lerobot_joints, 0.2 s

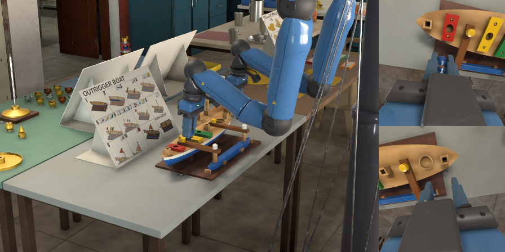R joints -6 4 112 -1 -111 5, 461 -180 140, 9 -1 -100, 0 -100 1, 41. L joints -3 1 117 -1 -111 3, 446 197 149, 12 0 -99, 0 -100 0, 21. Torso joints 754. Base. Camera -561 1890 901, 48 -81 -35, -86 -51 0
{"right_j1.pos": -5.8, "right_j2.pos": 3.8, "right_j3.pos": 111.8, "right_j4.pos": -0.9, "right_j5.pos": -110.6, "right_j6.pos": 5.4, "right_grip.pos": 43, "left_j1.pos": -3.3, "left_j2.pos": 0.9, "left_j3.pos": 116.7, "left_j4.pos": -0.5, "left_j5.pos": -111.1, "left_j6.pos": 2.9, "left_grip.pos": 22, "t1.pos": 753.9, "forward.pos": 0.0, "left.pos": 0.0, "turn_left.pos": 0.0}

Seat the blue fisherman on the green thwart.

{"right_j1.pos": -5.8, "right_j2.pos": 3.8, "right_j3.pos": 111.8, "right_j4.pos": -0.8, "right_j5.pos": -110.6, "right_j6.pos": 5.4, "right_grip.pos": 44, "left_j1.pos": -10.3, "left_j2.pos": 4.8, "left_j3.pos": 112.4, "left_j4.pos": -0.3, "left_j5.pos": -111.1, "left_j6.pos": 10.1, "left_grip.pos": 11, "t1.pos": 753.9, "forward.pos": 0.2, "left.pos": 0.0, "turn_left.pos": 0.0}
